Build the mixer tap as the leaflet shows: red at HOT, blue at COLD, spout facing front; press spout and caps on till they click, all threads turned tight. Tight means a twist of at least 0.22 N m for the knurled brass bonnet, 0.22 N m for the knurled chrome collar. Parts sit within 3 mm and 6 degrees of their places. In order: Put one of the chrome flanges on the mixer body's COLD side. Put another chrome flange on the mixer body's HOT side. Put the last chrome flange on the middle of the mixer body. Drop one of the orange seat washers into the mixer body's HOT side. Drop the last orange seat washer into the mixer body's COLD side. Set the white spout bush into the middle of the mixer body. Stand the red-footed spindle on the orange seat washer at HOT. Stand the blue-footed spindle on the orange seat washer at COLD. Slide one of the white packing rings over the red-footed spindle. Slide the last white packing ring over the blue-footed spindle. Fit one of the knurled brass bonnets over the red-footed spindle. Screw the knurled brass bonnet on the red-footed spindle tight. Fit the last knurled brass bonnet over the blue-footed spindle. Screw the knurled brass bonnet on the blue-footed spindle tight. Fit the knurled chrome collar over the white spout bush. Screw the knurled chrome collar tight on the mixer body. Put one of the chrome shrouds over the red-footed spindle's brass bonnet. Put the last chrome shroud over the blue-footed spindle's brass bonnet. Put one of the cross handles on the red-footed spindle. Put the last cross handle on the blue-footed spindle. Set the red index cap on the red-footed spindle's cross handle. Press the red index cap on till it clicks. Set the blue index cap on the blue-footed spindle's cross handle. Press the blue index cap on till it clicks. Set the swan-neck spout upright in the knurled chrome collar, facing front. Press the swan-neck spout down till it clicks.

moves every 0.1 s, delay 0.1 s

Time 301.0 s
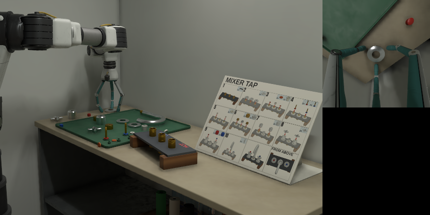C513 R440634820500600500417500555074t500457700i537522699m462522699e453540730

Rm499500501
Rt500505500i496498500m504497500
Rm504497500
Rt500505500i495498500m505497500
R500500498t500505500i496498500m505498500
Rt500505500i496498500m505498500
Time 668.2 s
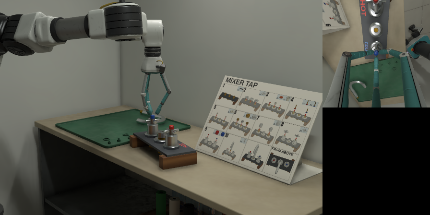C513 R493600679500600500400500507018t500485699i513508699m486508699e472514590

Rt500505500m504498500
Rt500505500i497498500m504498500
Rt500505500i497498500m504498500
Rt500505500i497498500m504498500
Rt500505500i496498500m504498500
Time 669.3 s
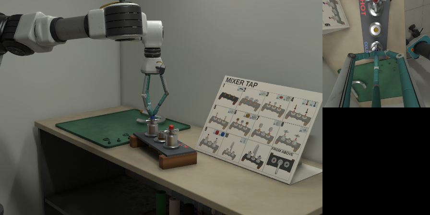C513 R493601679501600500400501507000t500496700i506504699m495504699e472514590

R498520499i491494496m510493496
R498520498t500509497
R498519499m509493497
R498512499
R498505499
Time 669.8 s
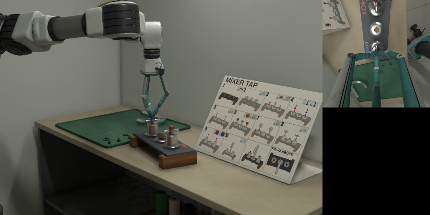C513 R493602680502600502400502508000t500497699i506505699m496505698e472514590

R498498499
R498492499
R498491499
Ri490494497m510493497
Rt500509497i489493496m511492496
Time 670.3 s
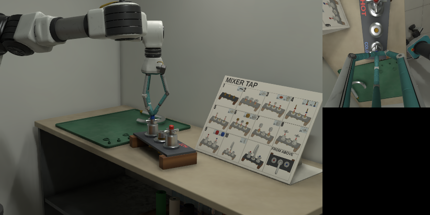C513 R493601679500600500400500507000t500497700i505504699m495504699e472514590

Rt500511496i488492495m512491495
Rt500512495i486491494m514490494
Rt500513495i485491493m515490493
R497496504500499500500t500514494i484490492m516489492
R496491511500498500500t500511495i487492494m513491494
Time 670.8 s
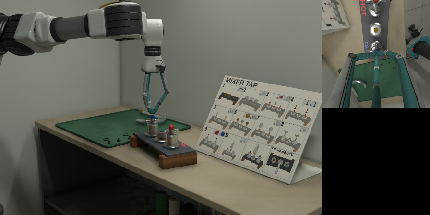C513 R493600679500600500400500507000t500497700i505504699m496504700e472513590

R494492524500495500500t500504498i495497498m505496498
R492500537500491500500m504496498
R490511547500487500500i495497498
R489519552500483500500i495497498
R488523553500482500500m505497498
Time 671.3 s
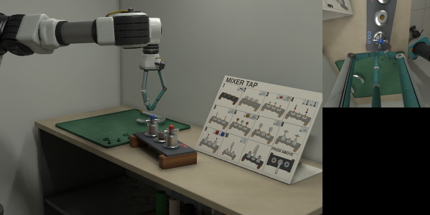C513 R491599690500600500400500499000t500496700i505504700m495504700e477520599

R488524554500482500500
R489522549500485500500
R490518541501489499500
R493512528501494499500
R495505515501497499500
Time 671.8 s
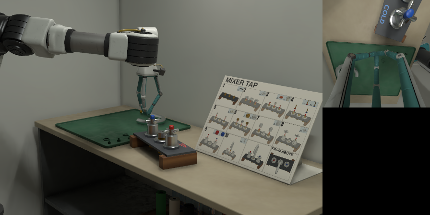C513 R487610713500600500403500474000t500496700i505504700m495504700e483536620

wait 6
R499499499
Rt500504498
hold
hold
R499498499i495498498
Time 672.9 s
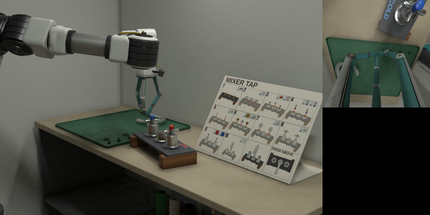C513 R486611715500600500404500473000t500496699i505504700m495504700e483538623

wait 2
Ri496498498m504497498
Rt500490503i507504502m493504502
Rt500464508i532518508m472516507
Rt500429505i552530508m438536505
Rt500429498i556532500m443533500
Rt500459495i544525493m456525493
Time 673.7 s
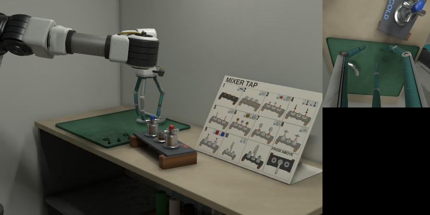C513 R486611715500600500404500473104t500438707i547528708m450530708e483538623

Rt500477494i528516492m476513493
hold
Rt500493498i505502498m495502498
R498499501t500502499i498498499m502498499
R496502513500498500500t500509500i492495500m507495500e501504513
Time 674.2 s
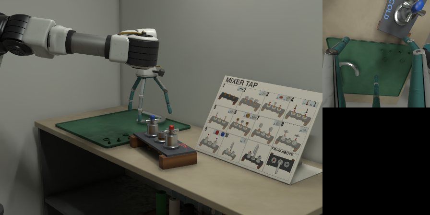C513 R486611715500600500404500473175t500404700i584548700m417549699e483538623

R493504527500495500500t500512500i490494500m510494500
R490507544500490500500t500512500i490494500m511494500
R488510554500485500500t500511500i491495500m510494500
R487511559500481500500t500511500i491495500m510494500
R487511560500479499500t500511500i491495500m510494500
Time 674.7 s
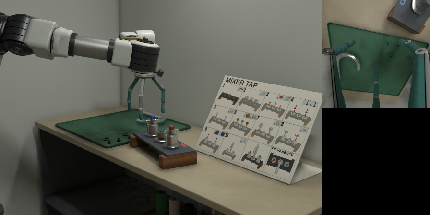C513 R484613727500600500407500464146t500421700i569540700m431540700e484544635

R487511561500479499500t500511500i491495500m510494500
R487510560501480499500t500511500i491495500m510494500
R488509553501485499500t500511500i490495500m510494500
R491506542501490499500t500511500i490494500m510494500
R493504525t500511500i490494500m511494500
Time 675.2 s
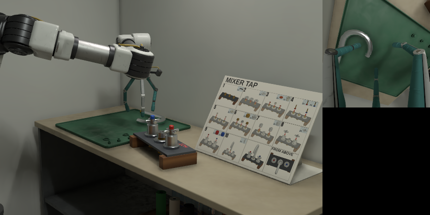C513 R479619754500600500422500438106t500441700i553531700m449529699e478553661

Rt500512500i490494500m511494500
Rt500512500i490494500m511494500
Rt500512500i490494500m510494500
Rt500512500i490494500m510494500
Rt500512500i489494500m510494500
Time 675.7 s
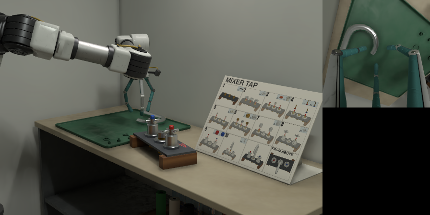C513 R478620759500600500423500436071t500459700i538522700m464520700e476554667

Rt500505500i489494500m504498500
Rt500505500i495497500m505498500
Ri498499499m502499499
Rt500512498i489494497m513492497
Rt500503499i496498499m503498499
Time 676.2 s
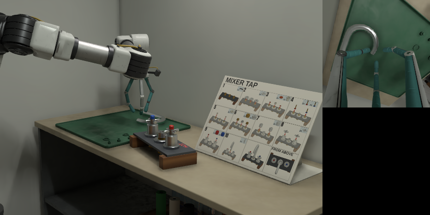C513 R478620759500600500423500436045t500472700i526515699m475515699e476554667

Rt500497500i501500501m498501501
Rt500494501
hold
Ri501501500
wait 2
R498508501
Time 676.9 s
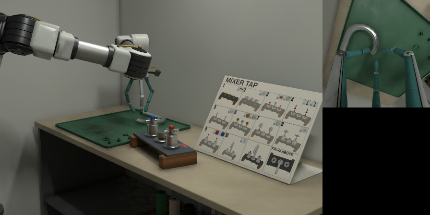C513 R478620759500600500423500436044t500472699i525514700m476514699e476554667

R497517503
R497525503
R498526502
R499522500
R498517498e499504499
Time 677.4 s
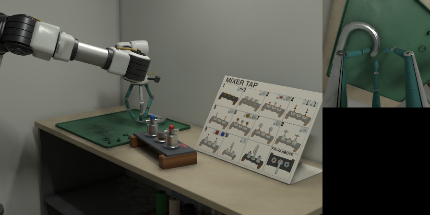C513 R478628760500600500423500436044t500472699i525514699m476514699e475557668

R494509495
R489504491
R486500488
R485499488
R489499491
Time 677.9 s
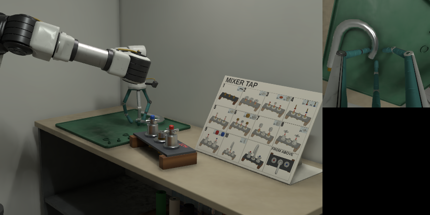C513 R475632757500600500423501436045t500471700i525514699m476514699e475558665

hold
hold
Rt500502500
hold
hold
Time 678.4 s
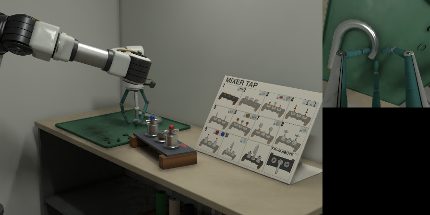C513 R473632756500600500423500436044t500471700i525514699m476514699e476558663

hold
R499488500
R499479500
R503470504501500501500
R508470508502500502500t500499500
R520476518505500504500
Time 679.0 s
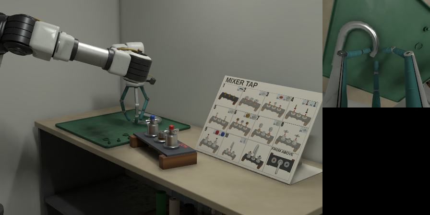C513 R473627756500600501423500436043t500472700i525514699m476514699e476556664

R530484527508500507500
R538491534512500510500
R542494537514500511500
R537496533512500509500
R530497526509500506500
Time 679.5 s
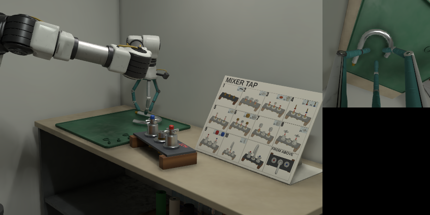C513 R485620768489599512423499436044t500471700i525514699m475514699e475554668

R517497516505500503500
hold
hold
hold
hold
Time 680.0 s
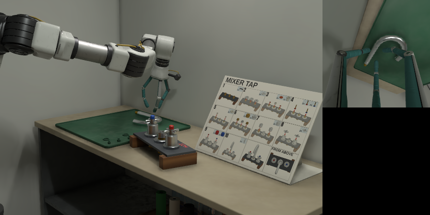C513 R493620776483597520423500436044t500471700i525514699m475514699e473553674

hold
R499508501500497500500
R499517503500495500500
R499525503500495500500
R499526502
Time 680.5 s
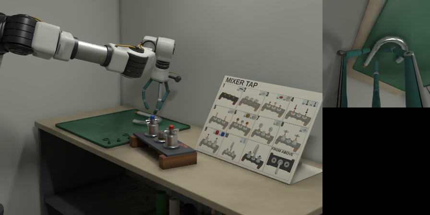C513 R493623776482597519426500433044t500471700i525514699m475514699e473554675

R499522500
R499517499
hold
R498504500
Ri501499501
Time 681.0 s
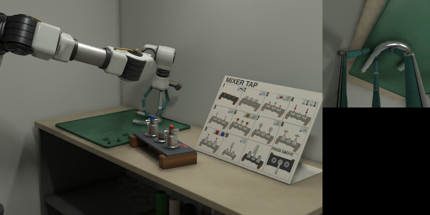C513 R493631777482597519427500432044t500471700i523515699m475514699e471557677

Ri502499501
hold
Ri502498501
Rt500506500i497497501m504498500
hold
Rt500506500i497497500m504498500
Rt500506500i496497500m504498500
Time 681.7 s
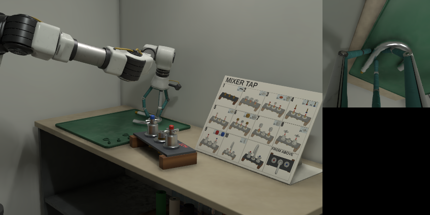C513 R493631777482597519427500432039t500475700i522514699m477513699e470557677

Rt500506500i496497500m504498500
Rt500500499m504498500
Rt500499499i497496500m499500500
Ri496496500
hold
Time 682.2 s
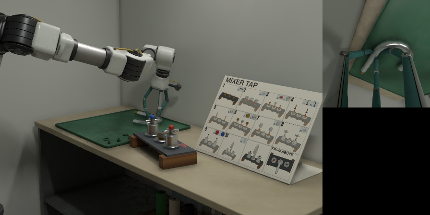C513 R493631777482597519427500432030t500478700i518512699m482511700e470558677

R499499499i496496500
Ri496496500
Ri496496500
Rt500501500i496495500
Ri495495499
Rt500501500i495495499
Ri495495499
Ri495495499
Ri495495499
Ri495495499
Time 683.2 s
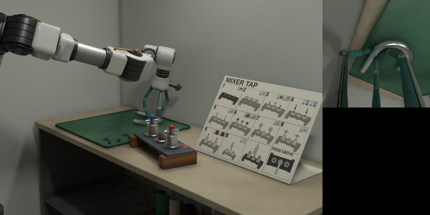C513 R493632777482597519427500432027t500476700i510508700m480512700e471558677

Rt500506498i494494497m506496498
Rt500513496i486490493m514491495
Rt500520494i478485489m521488492
Rt500520494i479484489
Rt500520493i484483490m509491496
Rt500519494i487481491m506491497
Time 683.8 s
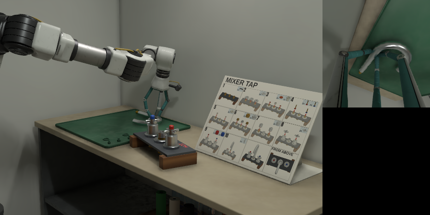C513 R493632777482597519427500432015t500478699i502508698m492507696e470558677

Ri488480491
hold
Ri489479491m506490497
hold
Ri490478491m505490497
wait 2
R498493499i491478492m504491498
R498486498
R499475492i491477491m503491498e507490492
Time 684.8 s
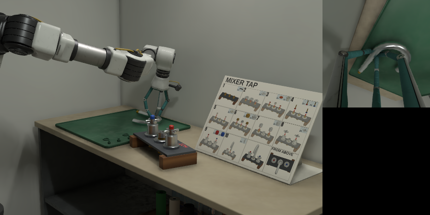C513 R493632777482597519427500432014t500477699i503507698m492506696e471558677

R500467481500502500500e514487479
R502464469501506502500i491477491m501491498
R503467461501512504500
R503474459502517507500
R502479461502521509500
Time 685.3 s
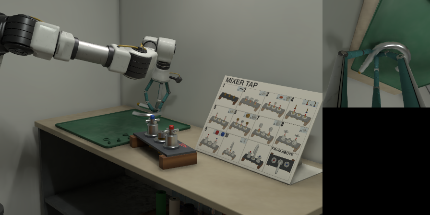C513 R494620769482596521423500436014t500476699i503506698m492506696e477553666

R502482465502523510500i491478492m500490499
R501483468501523510500
R501484469501523510500
R501485470501523511500
R502485471501523511500
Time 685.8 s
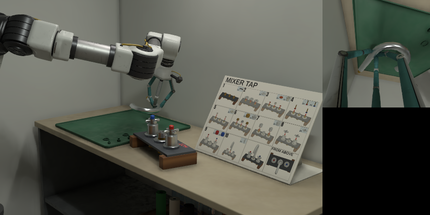C513 R495613755478593530407490464014t500476699i503505698m491505697e482550645

R502486472501522512500i492479492m500490498
R501487474501522512500
R501487474501522513500
R501487475500522513500
R502487475500522513500
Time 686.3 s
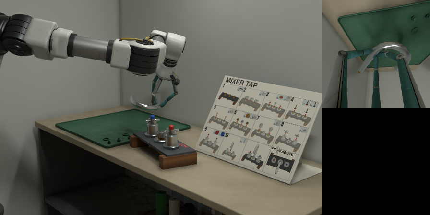C513 R496608745475589539403477492014t500476699i503505698m491505697e483543628

R501488475500521514500
R501488476500521514500
R501488476500521515500
R501488476500520515500
R501488476500520516500
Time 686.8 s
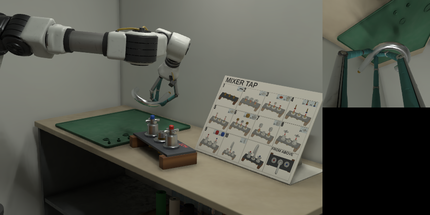C513 R496603735472583548413456524014t500475699i503505698m491505696e482533615

R501488476499520516500t500522493i493480492m499490498
R501488477499519516500
R501489477499519516500
R501489477499518517500
R501489477499518518500
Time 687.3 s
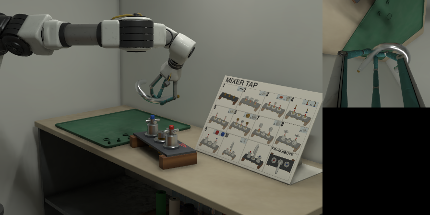C513 R497599726468576556435439546015t500475699i502505698m490504696e479522604

R501488477499518518500
R501489478498518518500
R501489478498517518500
R501489478498517519500t500523493i495481494m501491499e493492487
R502488478498516519500
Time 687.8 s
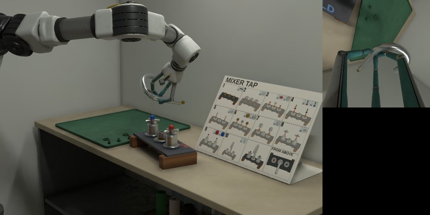C513 R498594717465569564467428561015t500475699i502505698m490504696e476514597

R501488477498516520500
R501489477498515520500
R500489477498515520500e493498487
R501489477498515520500e492504484
R501488477498514520500e492508483
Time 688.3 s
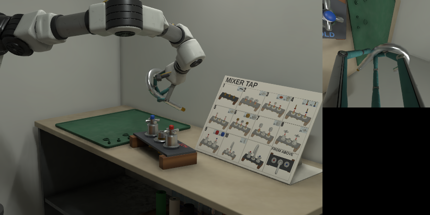C513 R499590708463561570504425566015t500475699i502505698m489504697e472510591

R500489476498514521500e492511483
R500489477497513521500e492513483
R501489476497513521500e492514483
R501488476497512522500e491515483
R501488475497512522500e490515483
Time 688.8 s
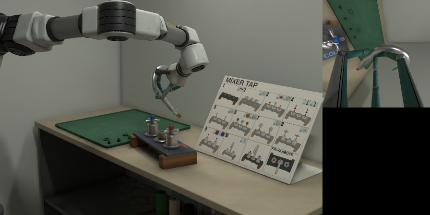C513 R500585699461552576539434565015t500475699i501505698m489503697e467513583

R500488475497511522500i497481495m503491498e491518484
R501488475497511522500e490518484
R501487474497511523500e490521484
R501487473497510523500e488520484
R501486472497509523500e490523486
